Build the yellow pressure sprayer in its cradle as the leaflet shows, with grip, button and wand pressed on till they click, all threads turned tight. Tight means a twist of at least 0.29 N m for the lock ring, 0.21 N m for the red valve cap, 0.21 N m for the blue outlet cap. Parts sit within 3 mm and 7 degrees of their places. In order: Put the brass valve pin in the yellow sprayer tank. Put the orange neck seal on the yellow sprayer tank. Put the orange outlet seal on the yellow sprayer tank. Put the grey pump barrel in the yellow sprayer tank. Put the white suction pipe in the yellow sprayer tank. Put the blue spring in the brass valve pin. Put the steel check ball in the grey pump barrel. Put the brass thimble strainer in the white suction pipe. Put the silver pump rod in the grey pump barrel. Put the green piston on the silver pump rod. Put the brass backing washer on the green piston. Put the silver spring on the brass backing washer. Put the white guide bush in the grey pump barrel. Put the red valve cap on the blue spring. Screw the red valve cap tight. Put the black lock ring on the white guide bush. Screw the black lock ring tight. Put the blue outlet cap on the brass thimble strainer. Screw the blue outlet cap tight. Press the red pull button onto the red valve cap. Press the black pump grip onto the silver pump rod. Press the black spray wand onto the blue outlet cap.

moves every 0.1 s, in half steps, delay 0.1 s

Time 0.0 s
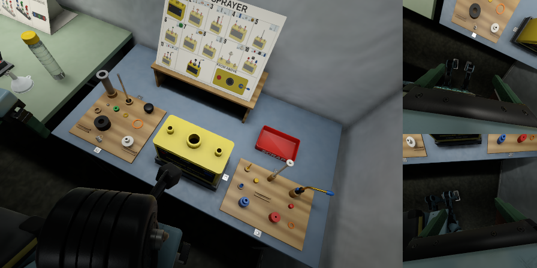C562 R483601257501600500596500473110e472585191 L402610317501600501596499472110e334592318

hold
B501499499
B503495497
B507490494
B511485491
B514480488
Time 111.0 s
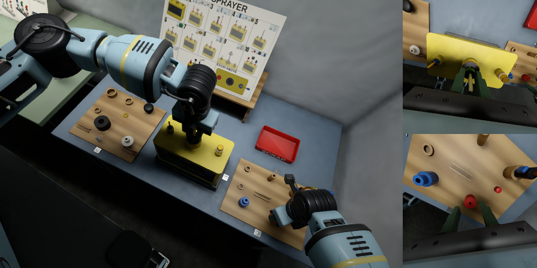C562 R575677276500600500595500532045e574592204 L503637328500600500590500456023e429577346

L500508500
L500508500
L500506500
hold
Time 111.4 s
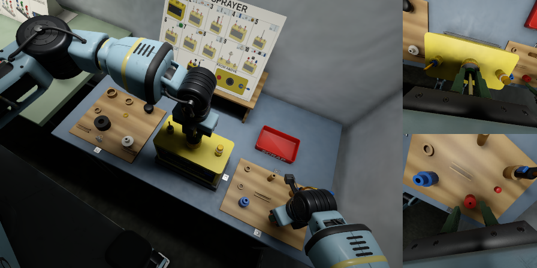C562 R575677276500600500595500532045e574592204 L504639328500600500590500456023e429578346

hold
hold
L500500500500500500512
hold
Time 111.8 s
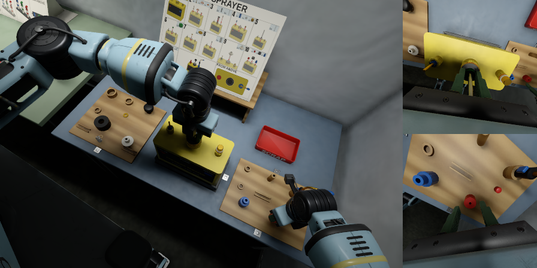C562 R575677276500600500595500532045e574592204 L504639328500600500590500456024e429578346

hold
hold
hold
hold
L500484500
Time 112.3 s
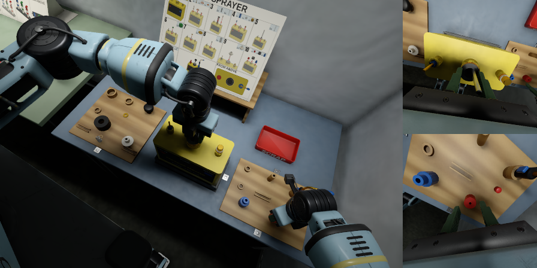C562 R575677276500600500595500532045e574592204 L504639328500600500590500456035e429578346

L500462500
L501434501
L500418500
L497416503
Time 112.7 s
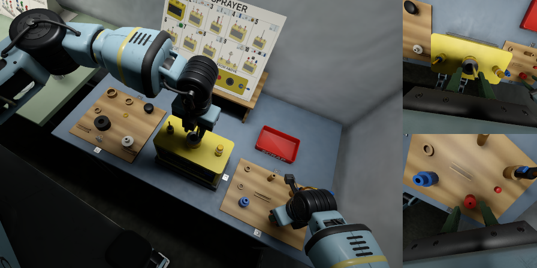C562 R575677276500600500595500532045e574592204 L504629328500600500590500456035e429574345

L491430505
L477462516
L461494528e460488521
L440522541
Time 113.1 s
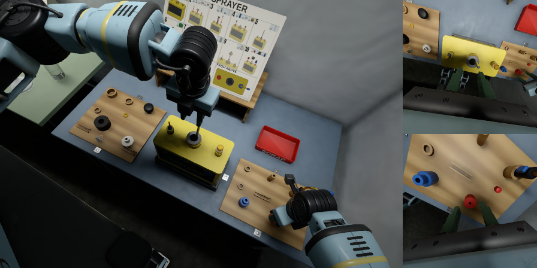C562 R575677275500600501595500532045e574592204 L500617330500600500590500456035e426567345

L427536551
L421544553500502500500
L418546556
L418546556
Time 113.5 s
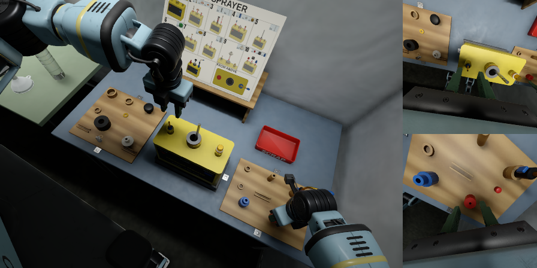C562 R575677276500600501595500532045e574592204 L485625341501600500590500456035e411570354

L418546556
L420546555e420518517
L420546555e419520512
L420544555e420526508
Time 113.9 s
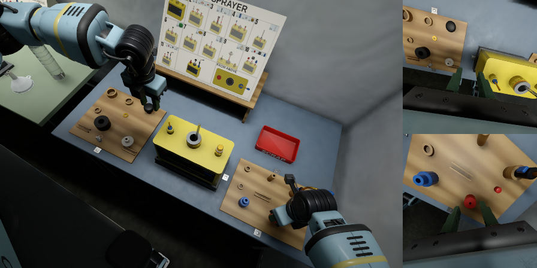C562 R575677276500600501595500532045e574592204 L467635354501600500590500455035e392575359

L418546556e419528504
L420542558e425522498
L420550555e429520494
L426556552e435522492
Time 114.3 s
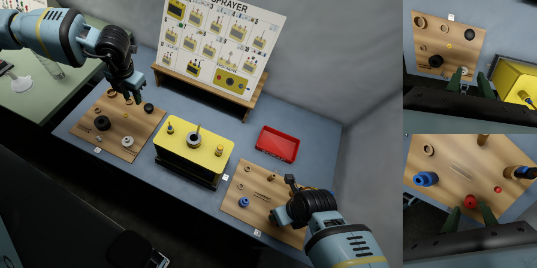C562 R575677276500600501595500532045e574592204 L449645366500600500590500455035e375581360

L433566545e447532492
L445570537e461534493
L456570529e476530495
L471568521
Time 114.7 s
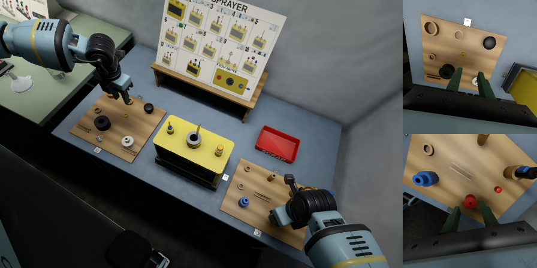C562 R575677276500600501595500532045e574592204 L436659375500600500589500455035e363587359

L478572515
L485572511
L491572505
L497558503
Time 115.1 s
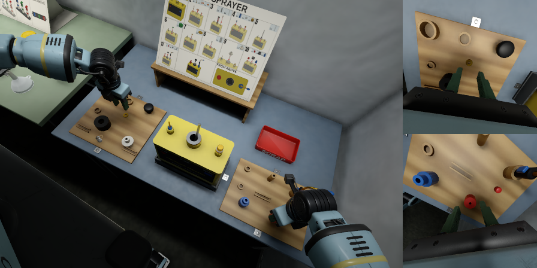C562 R575677276500600500595500532045e574592204 L431675378500600500589500455035e362593358

L501542501
L500522500
hold
hold
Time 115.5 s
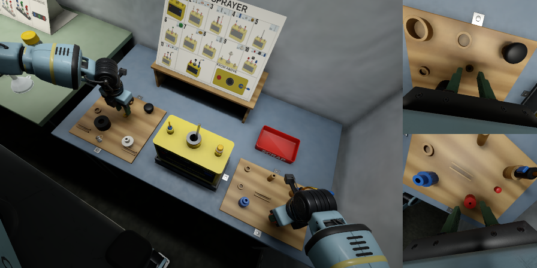C562 R575677276500600500595500532045e574592204 L431682379500600500589500455035e363598358

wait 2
L500510500
L500520500
L499526499
L500524500
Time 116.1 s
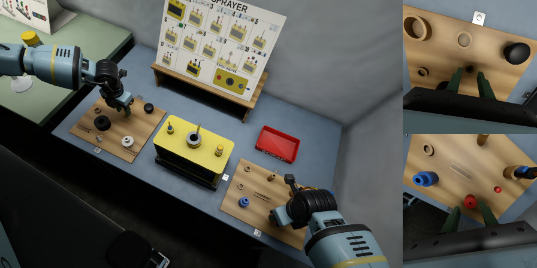C562 R575677276500600500595500532045e574592204 L431685379500600500590500455035e364599358

L500522500
L500518500
L500510500
hold
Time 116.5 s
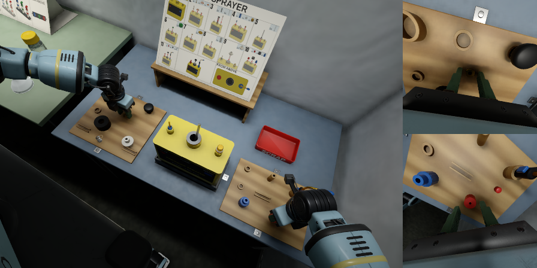C562 R575677276500600500595500532045e574592204 L431689379500600500589500455035e365602358

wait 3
L500502500
L500504500500500500482
L500504500
hold
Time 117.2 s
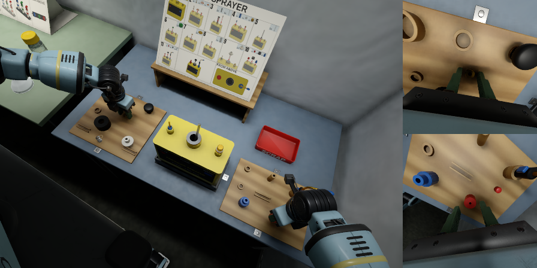C562 R575677276500600501595500532045e574592204 L431690379500600500589500455033e365602358

hold
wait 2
L500488500
L503470497
L516446491e501470504
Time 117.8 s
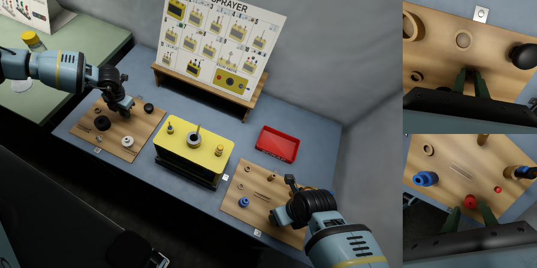C562 R575677276500600500595500532045e574592204 L431689378500600500589500455021e364601358

L532432481e512464508
L551428470
L562432462
L567434460
